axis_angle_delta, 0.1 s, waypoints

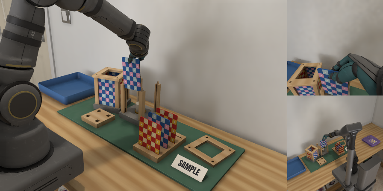R 541 62 270, 5 69 -72, 100 -7 -1, 0, tips 13 32 104, 18 43 106, 3 45 105. Base. Camera -167 -582 559, 71 58 -41, 64 -77 3

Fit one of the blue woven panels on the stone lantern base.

position: 0.0 0.0 -0.4; rotation: 0.00 0.01 1.00 1.5; gripper: 0.0; thumb: 0.1 0.9 -0.3; index: -0.1 -0.7 -0.3; middle: 0.0 -0.2 -0.1
base: 0.1 0.1 0.0
